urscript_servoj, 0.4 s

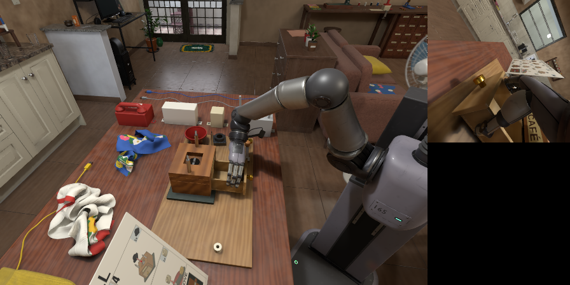R joints 153 13 -73 116 68 -81 -153, 302 -412 922, 21 0 -98, 76 62 17, 81, tips 13 -11 102, 17 93 101, 3 87 106, -11 88 103. Torso joints 654. Base. Camera 713 -104 1501, -54 -54 -65, -70 72 -1
servoj([2.6714, 0.2276, -1.2713, 2.0283, 1.1916, -1.4163, -2.6635])
rq_move(0)
set_thumb([0.013, -0.011, 0.102])
set_index([0.017, 0.093, 0.101])
set_middle([0.003, 0.087, 0.106])
set_ring([-0.011, 0.088, 0.103])
set_torso([0.654])
set_base([0.000, 0.000, 0.0000])

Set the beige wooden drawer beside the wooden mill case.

servoj([2.6472, 0.2860, -1.2458, 1.9211, 1.1959, -1.4171, -2.6158])
rq_move(24)
set_thumb([0.010, -0.002, 0.104])
set_index([0.017, 0.086, 0.103])
set_middle([0.004, 0.074, 0.107])
set_ring([-0.010, 0.082, 0.104])
set_base([0.000, 0.000, 0.0001])
